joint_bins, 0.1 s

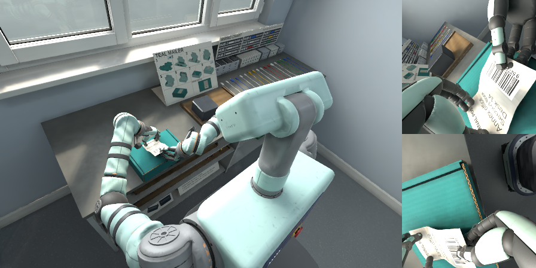R joints 80 41 -84 122 54 -80 -72, 477 10 826, 84 46 -27, -29 -2 -96, 0, tips 14 36 104, 19 44 105, 4 44 105. L joints 59 19 -27 78 93 -97 -17, 561 17 806, 7 0 -100, -5 100 0, 40, tips 13 -13 104, 17 -66 105, 3 -65 105. Torso joints 179. Base. Camera 44 280 1537, 44 -50 -75, -63 -76 14

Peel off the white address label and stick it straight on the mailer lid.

128 128 128 128 128 128 128 0 128 128 128 128 128 128 128 128 128 127 127 128 126 127 129 126 127 128 128 128 128 128 128 128 128 128 128 128 128 128
